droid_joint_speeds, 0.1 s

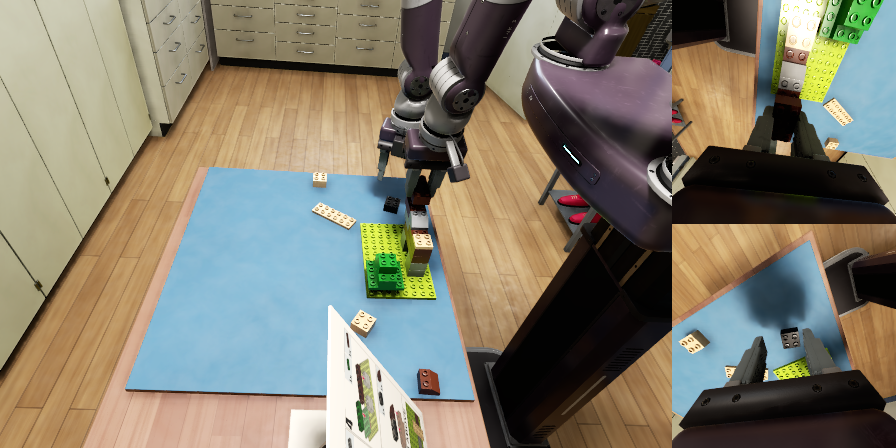R joints -1 42 38 109 0 -9 -72, 326 -183 960, 1 0 -100, -95 30 -1, 52. L joints -41 26 47 96 55 9 -102, 303 -64 1025, 0 -18 -98, 100 2 0, 31. Torso joints 920. Base. Camera 495 540 1495, -5 -72 -69, -100 0 7

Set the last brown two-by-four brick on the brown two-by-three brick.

[0.00, -0.01, 0.01, 0.02, 0.01, -0.02, -0.01, 0.45, -0.03, -0.03, 0.04, 0.00, 0.03, -0.01, -0.01, 1.00, 0.000, 0.000, 0.000, 0.00]
